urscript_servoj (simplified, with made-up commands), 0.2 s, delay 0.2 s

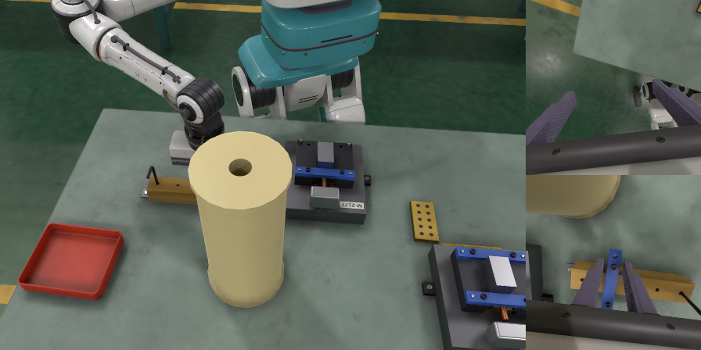R joints 81 78 -92 113 84 -81 60, 384 -386 53, 0 0 -100, -42 -91 0, 32. L joints -20 124 33 103 123 -91 29, 398 362 293, 0 0 -100, 0 -100 0, 128. Torso joints 290. Base. Camera 952 -484 790, -61 22 -76, 34 94 0
right: servoj([1.4139, 1.3674, -1.5983, 1.9761, 1.4690, -1.4183, 1.0533])
right: rq_move(191)
left: servoj([-0.3478, 2.1569, 0.5730, 1.8060, 2.1386, -1.5838, 0.5088])
left: rq_move(0)
set_torso([0.290])
set_base([0.000, 0.000, 0.0000])

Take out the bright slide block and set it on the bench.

right: servoj([1.5497, 1.3246, -1.5987, 2.0421, 1.5431, -1.5296, 1.1547])
right: rq_move(151)
left: servoj([-0.3468, 2.1579, 0.5739, 1.8034, 2.1402, -1.5862, 0.5075])
set_torso([0.289])
set_base([0.000, 0.000, -0.0003])
